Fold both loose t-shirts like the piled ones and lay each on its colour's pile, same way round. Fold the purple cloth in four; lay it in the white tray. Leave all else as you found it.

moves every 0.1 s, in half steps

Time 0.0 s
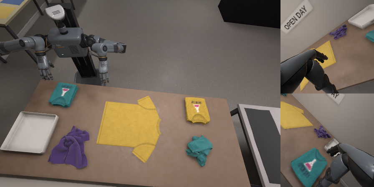C561 R345714411500600500514501401096t517487622i529606624m506607625r482607621e255690443 L443723413500600501487499599096t517513622i529394623m506393625r482393621e472728504

hold
R500496500 L500496500
R500484500e500484500 L500484500e500484500
R500470500e500468500 L500470500e500470500
R500458502e500458500 L500456502e500458500
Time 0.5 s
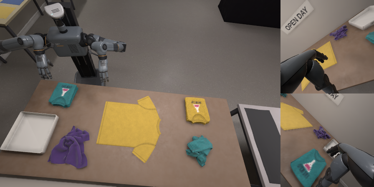C561 R345710411500600500514501401096t517487622i529606624m506607625r482607621e255687443 L443720413500600501487499599096t517513622i529394623m506393625r482393621e472725504

R500448502e502456500 L498448502e500452498
R500452500e502458500 L500452500e500454498
R500458500e500460500 L500458500e500460498
R500462500e500460500 L500462500e500462500
R500458500e500458500 L500458500e500458500
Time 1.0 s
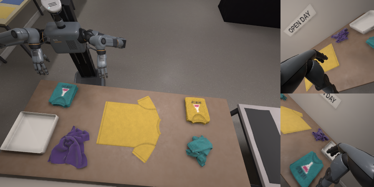C561 R345697411500600501514501401096t517487622i529606624m506607625r482607621e256675443 L443706413500600501487499599096t517513622i529394623m506393625r482393621e472713503

R500458500e500458500 L500460500e500458500
R500458500e500460500 L500460500e500460500
R500462500e500462500 L500462500e500462500
R500462500e500462500 L500462500e500462500
R500464500e498462500 L500464500e500464502
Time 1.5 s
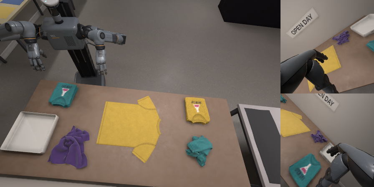C561 R345686411500600500514501401096t517487622i529606624m506607625r482607621e256664443 L443695413500600501487499599096t517513622i529394623m506393625r482393621e472702503

R500474500e496466500 L500474500e500470504
L500488502
hold
hold
L500498498
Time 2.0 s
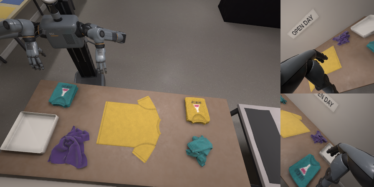C561 R345684411500600501514501401096t517487622i529606623m506607625r482607621e255660443 L443693413500600501487499599096t517513622i529394623m506393625r482393621e472698504

hold
hold
B501500504
B502500511
R500500500 B502500521
L502500500 B503500530
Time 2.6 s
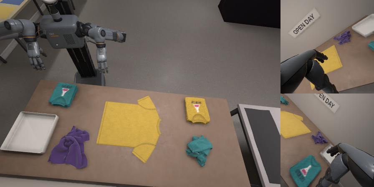C561 R348684410500600501516501401096t517487622i529606623m506607625r482607621e258660440 L446693415501600501484499599096t517513622i529394623m506393625r482393621e472698507

R504498502 B505500538
L502500502 B506500545
B507500551
L502500500 B508500558
B508501564
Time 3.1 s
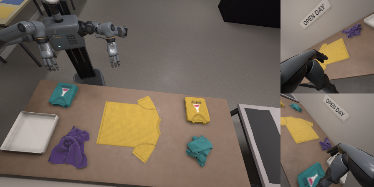C561 R367684410500600500531501405096t517487622i529606623m506607625r482607621e276660423 L462693430500600501469499595096t517513622i529394623m506393625r482393621e475698527

L502500502 B509501569
B510501573
B510501577
R502500500 L500500500 B510501581
B511501582
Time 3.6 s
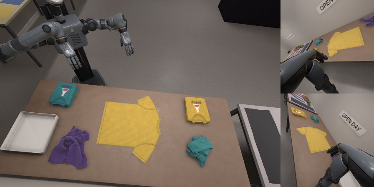C561 R399684415500600500555501417096t517487622i529606623m506607625r482607621e308660404 L486693460500600501445499584096t517513622i529394623m506393625r482393621e472698558

B511501584
B511501584
B511501584
B511501582
B511501581
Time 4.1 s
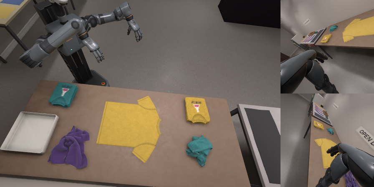C561 R436684435499600500580501440096t517487622i529606623m506607625r482607621e351660393 L502693506500600501420499560096t517513622i529394623m506393625r482393621e458698591

B510501578
B510501574
B509501569
B508501563
R498500498 B508501557
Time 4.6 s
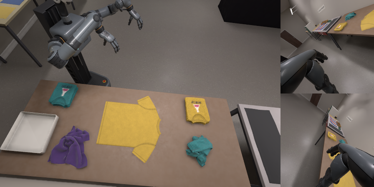C561 R459684459499600500593501464096t517487622i529606623m506607625r482607621e388660396 L504693545500600501407499537096t517513622i529394623m506393625r482393621e438698614

B507501551
B506501544
B505500536
L498498498 B504500529
R498500498 B502500521
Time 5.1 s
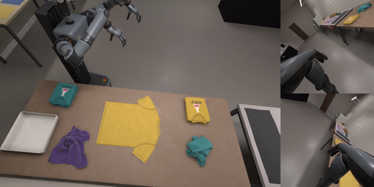C561 R469684474499600500598501479096t517487622i529606623m506607625r482607621e409660401 L500693567499600501402499522096t517513622i529394623m506393625r482393621e425698625

B501500513
R496498498 L500500496 B501500505
R498498498 B505500501
B512500500
B520500500
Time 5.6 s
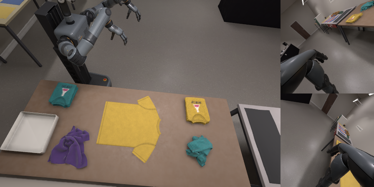C561 R472683477500600500598500482096t517487622i529606623m506607625r482607621e414660402 L500693570500600501402500519096t517513622i529394623m506393625r482393621e424698626

B529500499
B536500499
B543500499
R502502498 B549500499
B556500499
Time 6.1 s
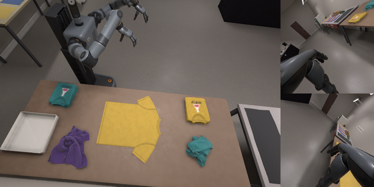C561 R492683473500600500598500482096t517487622i529606624m506607625r482607621e434660398 L521693566500600501402500519096t517513622i529394623m506393625r482393621e444698623

B560500500
B564500500
L500500500 B568500501
B570500501
B571500501
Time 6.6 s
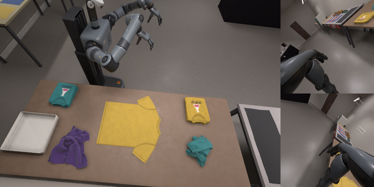C561 R527684466500600500598500482096t517487622i529606623m506607625r482607621e469660391 L555693560500600501402499519096t517513622i529394623m506393625r482393621e478698616

B572500501
B572500502
B570500502
B568500501
B564500501
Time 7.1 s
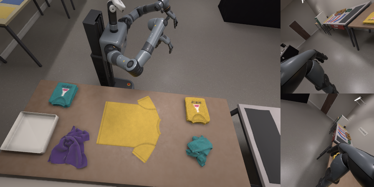C561 R565684459499600500598501482096t517487622i529606623m506607625r482607621e506660384 L593693553499600501402499518096t517513622i529394623m506393625r482393621e515698609

B559500501
B554500501
B548500501
B542500501
B535500500
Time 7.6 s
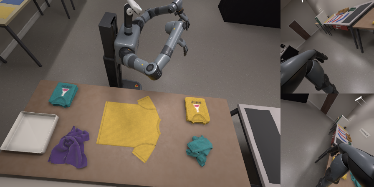C561 R590684455499600500598501482096t517487622i529606623m506607625r482607621e534660379 L618693549499600501402499518096t517513622i529394623m506393625r482393621e542698604

B527500500
B519500500
B511500500
hold
B501500496
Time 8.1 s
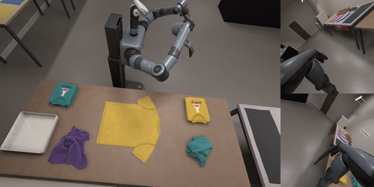C561 R601684453499600500598501482096t517487622i529606623m506607625r482607621e543660377 L629693546499600501402499518096t517513622i529394623m506393625r482393621e552698602

B501500488
B503500479
R502502496 B504500471
L502500496 B505500465
L500500496 B505500458
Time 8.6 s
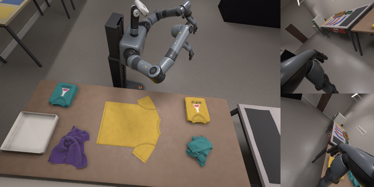C561 R600684443499600500597501474096t517487622i529606623m506607625r482607621e536660373 L635693534499600501403499526096t517513622i529394623m506393625r482393621e562698596

R498498498 B506500452
B507500446
L500498498 B508500440
B509500435
L500500498 B510500430
